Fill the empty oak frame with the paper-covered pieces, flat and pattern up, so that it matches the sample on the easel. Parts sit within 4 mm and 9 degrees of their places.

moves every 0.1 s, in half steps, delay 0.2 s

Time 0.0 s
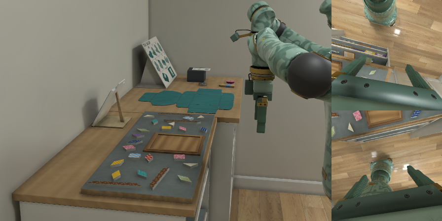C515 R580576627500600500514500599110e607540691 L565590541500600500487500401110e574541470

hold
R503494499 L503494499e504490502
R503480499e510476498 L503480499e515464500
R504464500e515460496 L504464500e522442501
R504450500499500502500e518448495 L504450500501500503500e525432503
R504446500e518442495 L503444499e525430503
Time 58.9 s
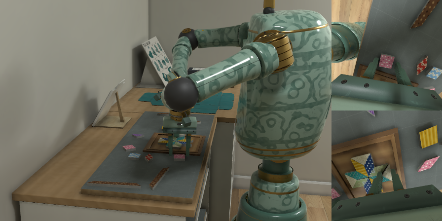C515 R512638658499600500518500598025e525553724 L512639609499600499400499500046e512568539

R501500498500500500510 L501502498500500500486
R500500500500500500506
hold
hold
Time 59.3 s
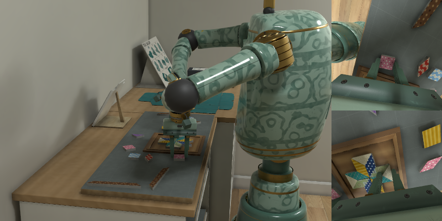C515 R512638658499600500518500598035e525553723 L512640608499600499400499500036e512569539

R502496501 L502496501
R504486506500496500500 L502486505
R504476515500492500512 L504476511500502500500
R508470539500480500500 L507470528500504500500
R514470566500466500500 L512470545500506500500
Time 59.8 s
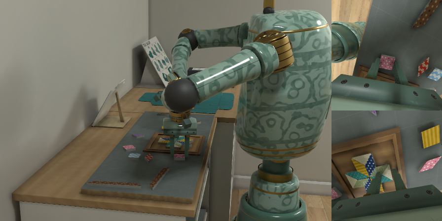C515 R512636659499600500516500599032e526552725 L512638609499600499400499500036e511567540

R519482593500454500500 L516474565500506500500
R522492609500446500500 L520480575500508500500
R524498615501442498500 L520488580500508500500
R524500615501442498500 L521496578500508500500
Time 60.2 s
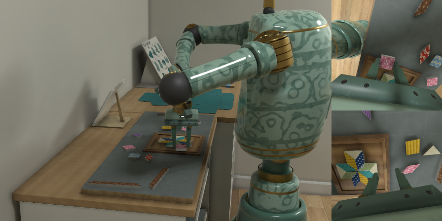C515 R515631674499600500488500599047e537549743 L515633620499600499400499504036e505565553

R527502614503442499500 L519500577500508500500e493512581
R527502614502442501500 L521500578502508501500e499514579
R524508615502442501500 L521500578502508501500e503510579
R523514612501444498500 L520502575502508501500
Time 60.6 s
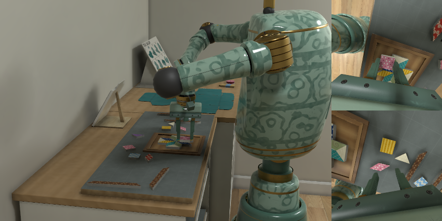C515 R520631699499600499447500585047e557549760 L519632637499600499401499510036e503567571

R522518596501452498500 L516510565502508501500
R516518574503462499500 L513516552
R509516546502476501500 L508516530
R503512521502488501500 L505512513502502501500
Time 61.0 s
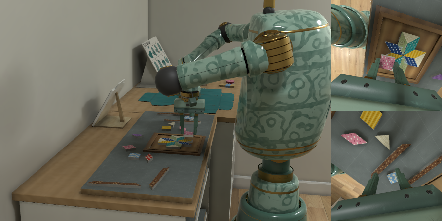C515 R524635721499600499420500560047e575549767 L522634652499600499401499516036e505569585

R501504507
L500500500
hold
L500500500
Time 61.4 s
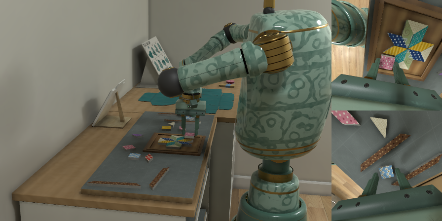C515 R525637726499600500415499552047e577550767 L523636655498600500401498517036e506570587

R501502498
R501506498 L503508499499500497500
R501512498498500499500 L503514499499502497500
R500514500 L499512497
R500510500 L495506496
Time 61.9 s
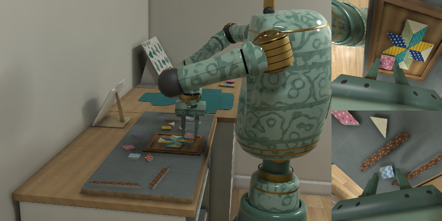C515 R525638726499600500415499553047e576550767 L523637655500600499401500517036e507571587

R500506500
R502502501502500501486 L499500497500500500510
L500500500500500500506
R501498498500500500500 L500500500
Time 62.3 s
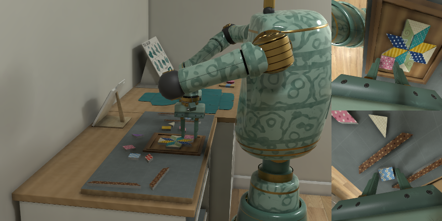C515 R525640726499600499415500553047e576551767 L523638655500600499402500518039e507572586

hold
L499496497
R500486496500498500495 L497486497
R500474485500492500500 L493476492499500502504
